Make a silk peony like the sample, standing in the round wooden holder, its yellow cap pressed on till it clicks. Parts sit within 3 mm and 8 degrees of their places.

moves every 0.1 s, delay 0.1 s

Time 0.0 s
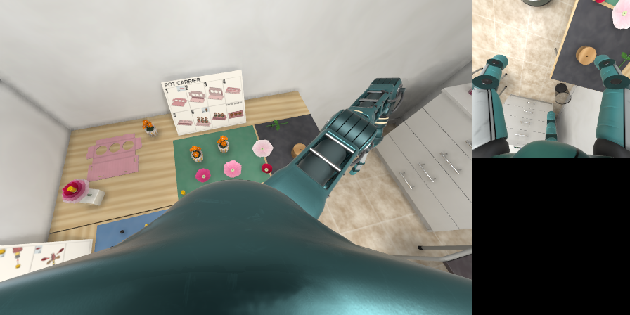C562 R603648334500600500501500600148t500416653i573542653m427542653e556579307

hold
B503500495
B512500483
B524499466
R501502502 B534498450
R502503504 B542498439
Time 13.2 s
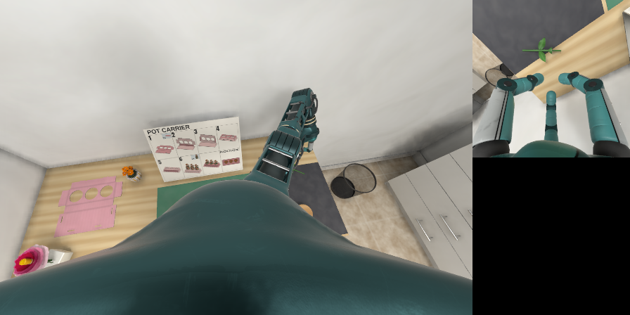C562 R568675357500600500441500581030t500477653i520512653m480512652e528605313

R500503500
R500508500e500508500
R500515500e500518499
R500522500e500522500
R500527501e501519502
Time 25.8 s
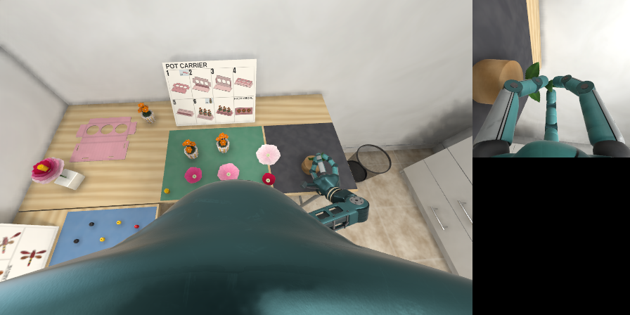C562 R584664336500509600547412507015t500485652i510506652m483510653e529636260

Rt500498500i502501500m499501500
Rt500497500i502501500m498501500
Rt500497500i503502500m498501500
Rt500493500i509505500m495503499
Rm497502499
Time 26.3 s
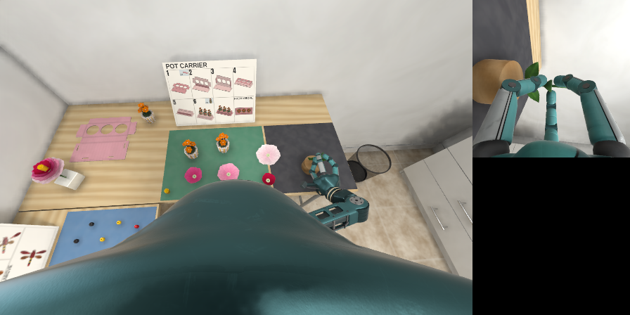C562 R584664336501509600547412507024t500480652i515508652m479512653e529636260

Rt500495500m499501499
hold
Ri502501500
hold
hold
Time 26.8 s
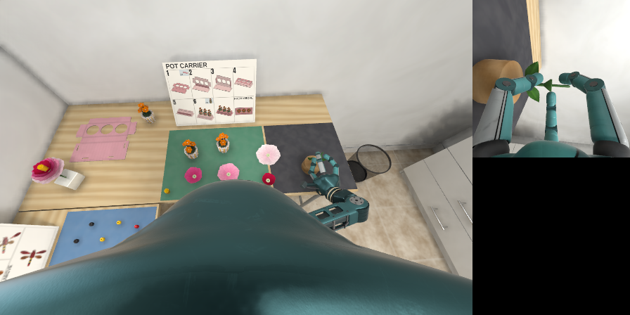C562 R584664336501509600547412507034t500475652i521512652m478513652e529636260

R500500494t500494500i505503500m496503500
R500499488t500488500i510506500m491505500
R500498481500498498500t500484500i514508500m487508500
R500498478499496495500t500483500i516509500m485509500
R497498482497491489500t500483500i516509500m484509500
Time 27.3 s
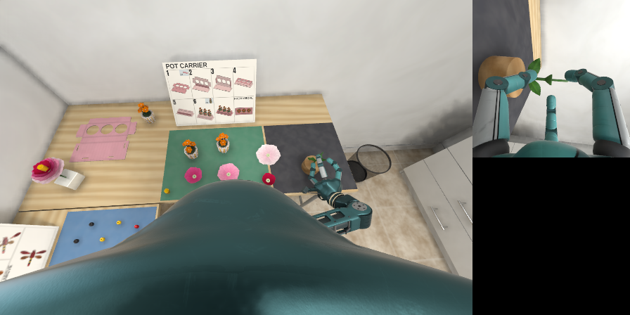C562 R584664329498509600544411509065t500458653i535520652m465520652e529637257

R494499489494487484500t500483500i516509500m484509500
R488499493492484481500t500483500i516509500m484509500
R482500494491484480500t500484500i515508500m485509500
R475501495491484480500
R471501496490484481500
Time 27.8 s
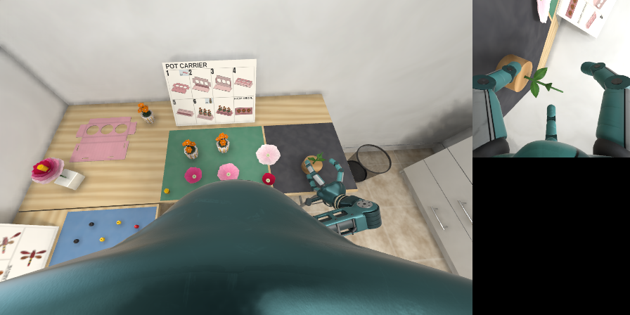C562 R575664324477528593507405530117t500433653i557533653m443533653e526638257

R467502498490484481500
R466503501489485482500
R464504505489485482500
R464504509489484482500
R466504513488484482500
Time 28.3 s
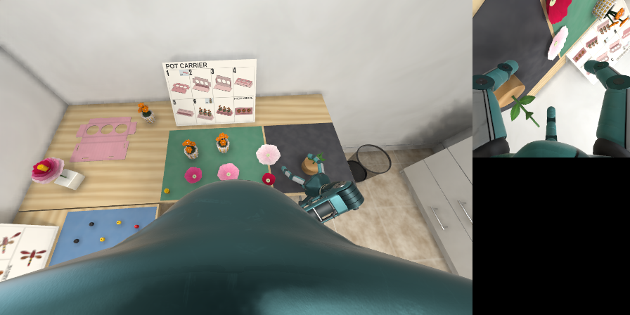C562 R557667325467556576464418545120t500432653i559534652m441534653e514641259

R469504517487485483500
R471505523487485483500
R474506528487485483500
R477506532486485483500
R480505534485485483500
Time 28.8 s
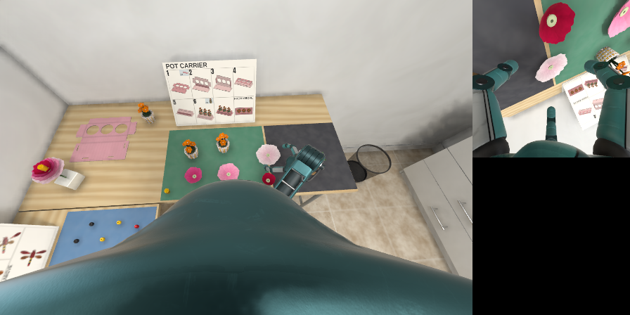C562 R542670337472582549429448547120t500432653i559534652m441534653e510640268

R483505535485486484500
R486505534485486484500
R489504530484486484500
R492504524484487485500
R495504517485489488500
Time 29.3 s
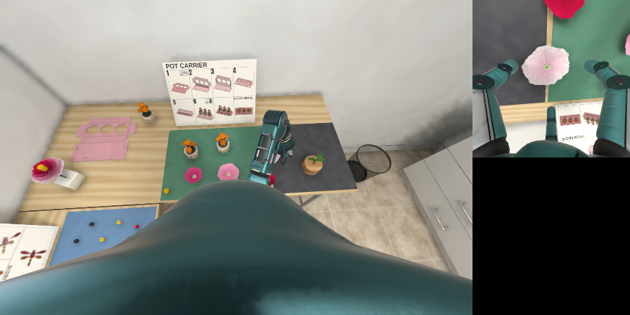C562 R536673352490598516408485535120t500432653i559534652m441534653e508633289

R497503510487491490500
R498502505491493493500
R499501502495496496500
R500500500497498498500
hold
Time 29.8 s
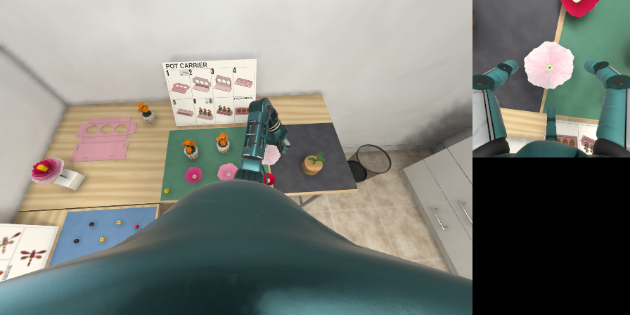C562 R535674355500600499403500526120t500432653i559534652m441534653e506629296

hold
R501505498
R503511496
R503519496
R502524498
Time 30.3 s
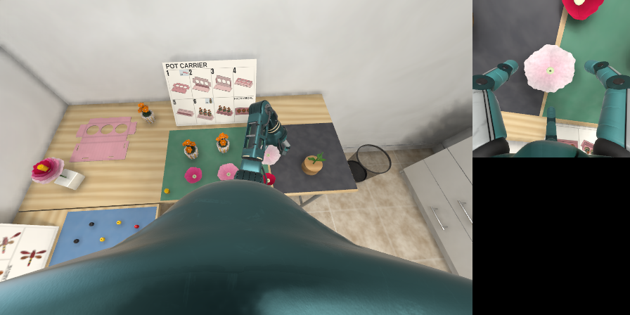C562 R536679354500600500403500526120t500432653i559534652m441534653e506630295

R501523499
R500518499t500502500i499499500m501499500
R500512500
R500507500t500501500
R500503500
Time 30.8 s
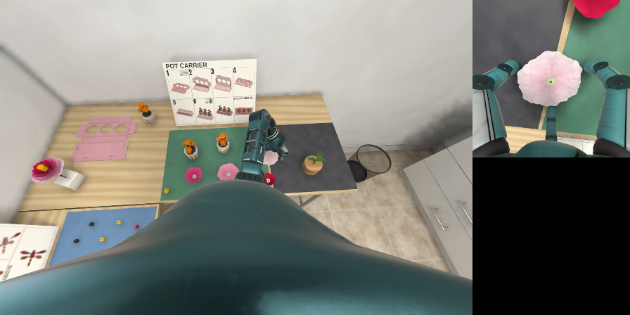C562 R536687354500600500403500526118t500433653i558534652m442534653e506630294

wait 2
Rt500502500i498499500m502499500
Ri496497500m504498500
Rt500501500i499499500m501499500
Rt500502500i496498500m503498500
Rt500501500i499500500m501500500
Rt500502500i496498500m504498500
Rt500502500i496497500m504498500
Rt500501500i499499500m501500500
Rt500503500i496498500m503498500
